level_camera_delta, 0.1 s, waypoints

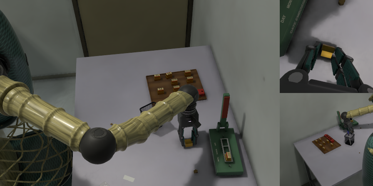R 152 1315 878, 3 96 -28, -99 -1 -14, 41. Base. Camera 1340, -3 75 66, 100 5 0

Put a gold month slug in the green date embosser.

R499501500500500500460
